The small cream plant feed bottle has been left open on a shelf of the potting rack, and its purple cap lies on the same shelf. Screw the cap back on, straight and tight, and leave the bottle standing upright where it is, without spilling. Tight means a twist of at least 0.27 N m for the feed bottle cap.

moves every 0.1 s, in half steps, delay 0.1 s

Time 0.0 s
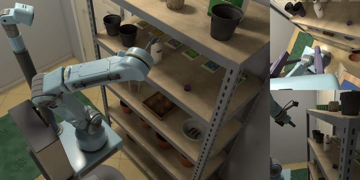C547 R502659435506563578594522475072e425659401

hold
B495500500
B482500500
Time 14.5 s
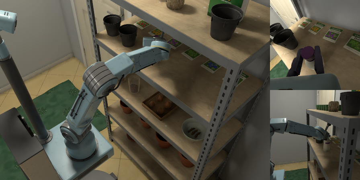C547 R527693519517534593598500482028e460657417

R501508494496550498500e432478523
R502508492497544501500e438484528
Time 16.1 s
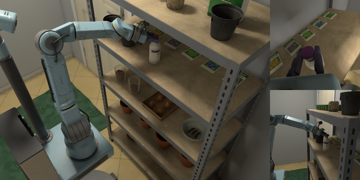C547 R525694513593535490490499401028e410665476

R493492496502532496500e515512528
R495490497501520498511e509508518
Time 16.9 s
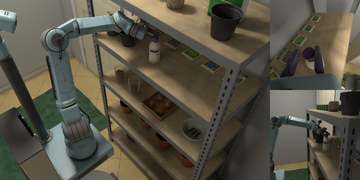C547 R524693513590534472470500405039e413665477

R507484495500460500500
R511476501499446502500e519452395
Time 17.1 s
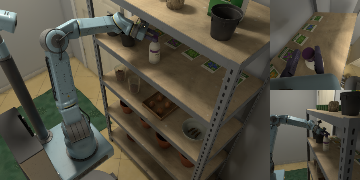C547 R524692512592533482480500402039e414660468

R510482503499448502500e527462401
R508490506500456500500
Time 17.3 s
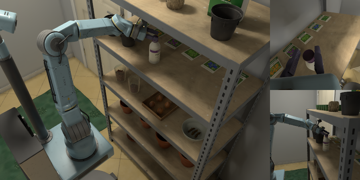C547 R525689512594534497496500400039e415658462

R508492506500458500500e539478417
R506494505500458500500e529484432
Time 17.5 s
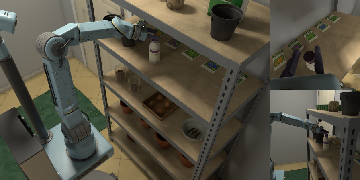C547 R525688513593534516517500402039e421653448

R503500506500456500500e509492457
R497502510500456500500
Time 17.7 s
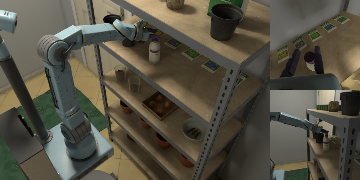C547 R526687514589534531533500406039e422652443

R496500507500460500482
R500500504500472500500
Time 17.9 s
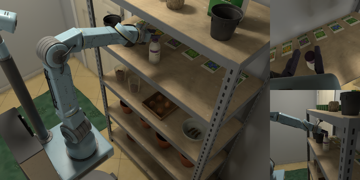C547 R525687515582534545548500412039e422652440

R500500504500482500500
R499498502500486500500e516496479
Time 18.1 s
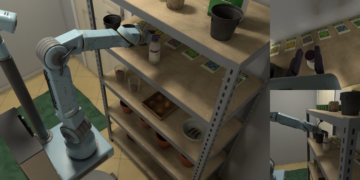C547 R525687515578534553556500417021e423652439

R500498500500488500500e520496474
R501502503500488500500
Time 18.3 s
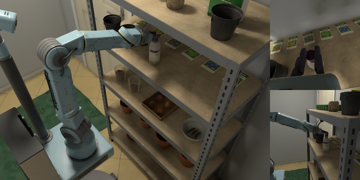C547 R525687515575534557561500420021e425651436

R500502504500488500500
R499500502500488500500
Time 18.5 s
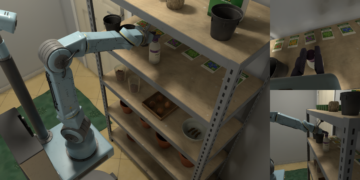C547 R525687516572534560564500423021e426651436

R497500501499488502500
R497502501499488502500
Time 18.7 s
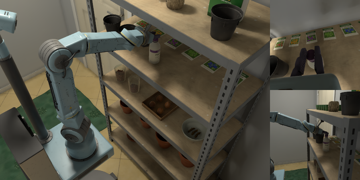C547 R525687516570534564568500426021e427651435

R499500502500488500500
R500500500500488500500
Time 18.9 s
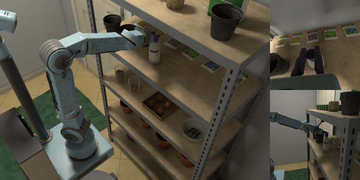C547 R525687516566534567571500429021e427651435

R499500502500486500500
R498500504500474500500
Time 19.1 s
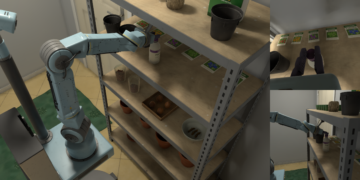C547 R525687516563534570574500433021e428651435

R503500504500458500500
R505502503500446500500
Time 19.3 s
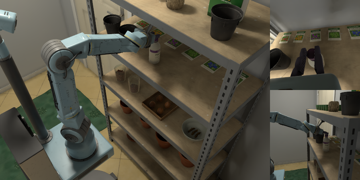C547 R524687517554534577582499442021e432651434

R503502506499434502500e599510462
R501502507499428502500
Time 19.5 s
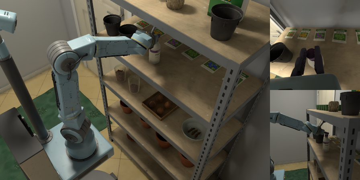C547 R525687517536534587592499462021e442652430

R503500504502432501500e634532439
R499502506502440501500
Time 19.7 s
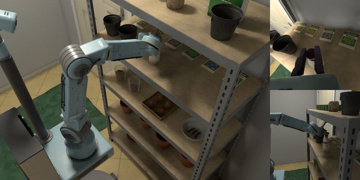C547 R525687518512534593599500487021e456655424

R501502503500456500500
R498502504500468500500
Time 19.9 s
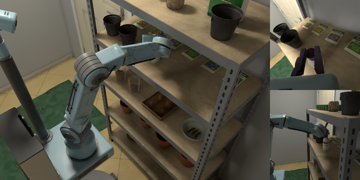C547 R525687518493534594600500508021e466659421

R498500504500482500500
hold
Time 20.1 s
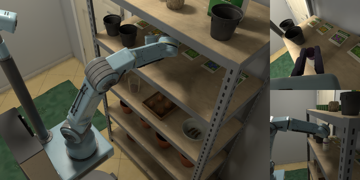C547 R525687518484534593598500518021e471661420

hold
hold
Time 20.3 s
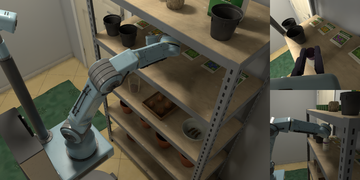C547 R525687518483534592598500519021e471661420

R493506501
R486512502499500502500
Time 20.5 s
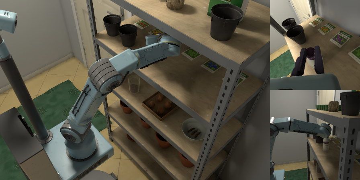C547 R525687518483534592598500519021e471661420

R489516503
R500522504496502498500
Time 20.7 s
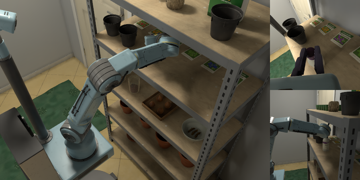C547 R523687518482533593598501519021e470661420

R505524503495508497500
R506526501495516497500
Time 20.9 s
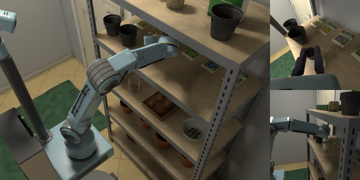C547 R523687519483533593598501517021e469660420

R504526500496528495500
R503526499494540495500
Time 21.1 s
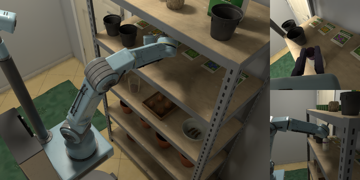C547 R523688518490533594599502510021e464658420

R503526499493550496500
R504526497491558495500
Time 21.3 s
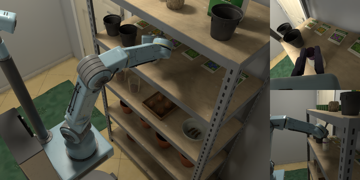C547 R523688518501532595600502498021e459657422

R503524495491560495500
R500524496491560495500
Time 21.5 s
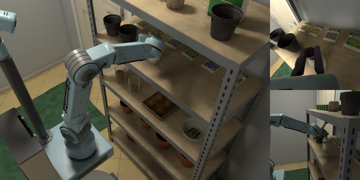C547 R523688518526533591596502472021e442652429

R500524496490560497500
R497524496489560499500e421500542
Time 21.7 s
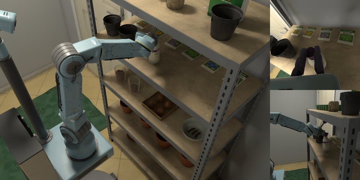C547 R523688517545533583588502452021e431651435

R499522497491560500500
R500522496492560498500
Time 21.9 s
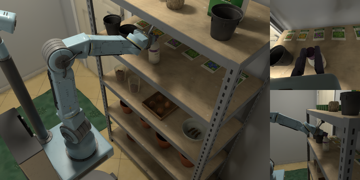C547 R523688517562534571575502434021e424652439

R498520495491556500500
R495520497490552502500
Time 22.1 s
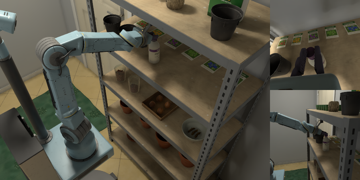C547 R523689516576533556559502419021e419653443

R498520495493550501500e483510541
R496518498493548501500e480514555
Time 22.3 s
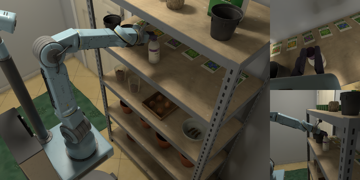C547 R523689516584534541543502410021e416654447

R496520500492540503500
R499524497493532505500
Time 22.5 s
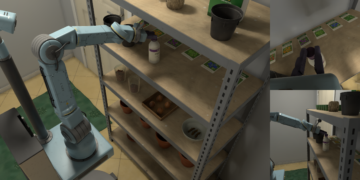C547 R522689516590534526528501404021e414655453

R500526500493526505500
R498528504493520505500
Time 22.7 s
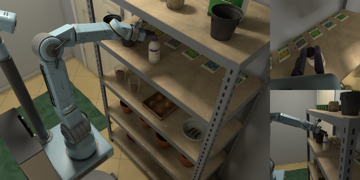C547 R522689515592534516517501401021e413656457

hold
R502528501493504505500
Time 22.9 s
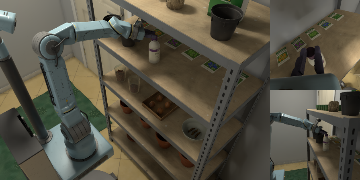C547 R522689516593534511511501401021e412657459

hold
hold
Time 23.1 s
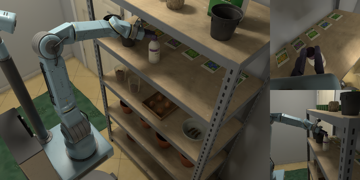C547 R522689516594534510510502401021e412658460

hold
R503534499486504509500
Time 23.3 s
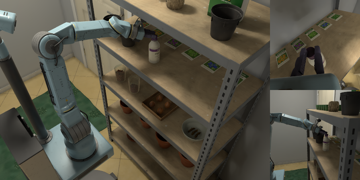C547 R522689516594534510510502401021e412658460

R502538501484508510500
R501540503485514510500
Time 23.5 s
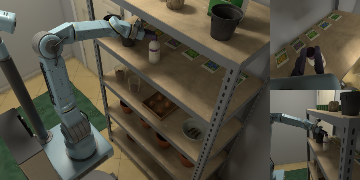C547 R522689515594534508508500400021e412658462

R499542502488522510500
R499542502488526510500
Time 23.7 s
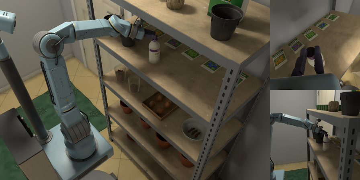C547 R522689515594534501502499400021e411660465

R498542504490528511500
R500542504490528511500e511522549
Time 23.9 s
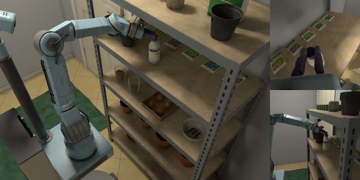C547 R521689515594534492492498400021e410662471

R500542504490526511500e519516537
R501542503491516513500
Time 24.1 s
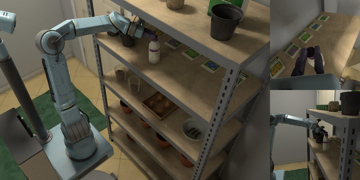C547 R521689515593533482482498402021e412664474

R502542505491506513500
hold
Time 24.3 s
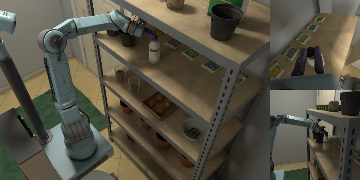C547 R521689515592533478477498403021e412664475

hold
R502544505494502515500
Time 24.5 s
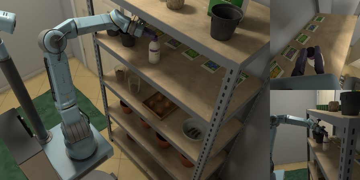C547 R521689515592533477477498403021e412664475

R502546505494506515500e520498504
R502546505494512515500e526502511
